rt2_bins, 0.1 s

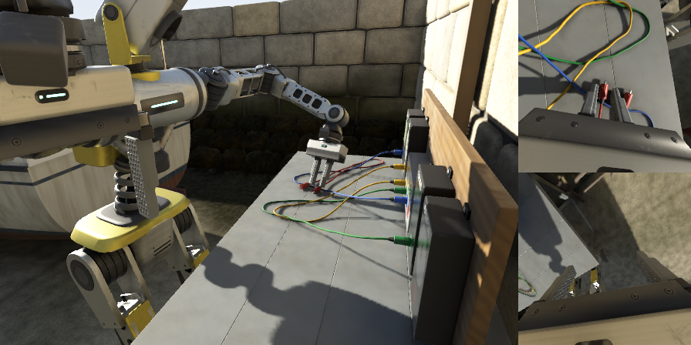R 381 -370 292, 0 0 -100, -21 -98 0, 110. L 313 375 34, -9 -49 -87, -98 19 0, 23. Base. Camera 619 -491 422, -47 80 -36, 87 49 -4

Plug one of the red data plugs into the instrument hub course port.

0 128 128 128 128 128 128 0 128 128 124 128 128 128 201 128 128 128
